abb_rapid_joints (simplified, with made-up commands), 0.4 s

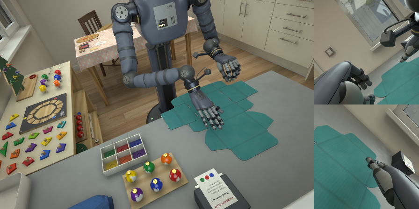R joints 33 15 -47 93 6 -75 42, 581 -50 797, 6 -1 -100, 99 11 6, 29, tips 56 104 75, 26 142 99, 5 154 102, -18 145 98, -40 122 85. L joints -4 22 -28 129 -28 -51 43, 497 132 890, 62 -4 -79, -78 4 -62, 18, tips 15 -28 125, 21 -61 126, 4 -61 126, -13 -62 122, -28 -64 110. Torso joints 686. Base. Camera 1078 -373 1410, -74 17 -65, 36 92 -17
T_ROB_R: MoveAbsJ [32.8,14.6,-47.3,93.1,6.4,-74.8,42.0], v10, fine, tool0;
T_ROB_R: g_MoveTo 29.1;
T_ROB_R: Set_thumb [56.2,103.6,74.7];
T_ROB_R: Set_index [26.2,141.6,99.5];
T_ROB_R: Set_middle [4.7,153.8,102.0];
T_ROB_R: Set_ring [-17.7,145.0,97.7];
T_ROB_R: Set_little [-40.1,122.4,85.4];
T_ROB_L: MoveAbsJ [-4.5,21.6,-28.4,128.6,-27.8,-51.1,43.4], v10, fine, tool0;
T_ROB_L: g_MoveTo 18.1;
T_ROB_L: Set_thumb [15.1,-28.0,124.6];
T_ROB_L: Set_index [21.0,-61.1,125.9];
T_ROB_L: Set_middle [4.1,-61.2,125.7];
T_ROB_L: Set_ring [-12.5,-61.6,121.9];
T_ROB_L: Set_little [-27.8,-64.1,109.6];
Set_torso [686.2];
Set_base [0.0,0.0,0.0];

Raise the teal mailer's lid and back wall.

T_ROB_R: MoveAbsJ [45.1,14.0,-42.1,72.6,23.2,-73.8,27.0], v300, fine, tool0;
T_ROB_R: g_MoveTo 28.3;
T_ROB_R: Set_thumb [55.2,103.6,74.7];
T_ROB_R: Set_index [26.5,144.3,95.8];
T_ROB_R: Set_middle [4.7,154.8,100.0];
T_ROB_R: Set_ring [-17.7,144.6,98.3];
T_ROB_R: Set_little [-40.1,122.2,84.9];
T_ROB_L: MoveAbsJ [-16.0,8.2,-27.7,115.4,-75.0,-26.0,73.2], v200, fine, tool0;
T_ROB_L: g_MoveTo 0.0;
T_ROB_L: Set_thumb [15.2,-37.1,123.5];
T_ROB_L: Set_index [21.0,-54.8,124.8];
T_ROB_L: Set_middle [4.1,-57.0,125.3];
T_ROB_L: Set_ring [-12.5,-57.6,121.9];
T_ROB_L: Set_little [-27.8,-60.1,109.6];
Set_torso [687.2];
Set_base [-0.1,0.0,0.0];
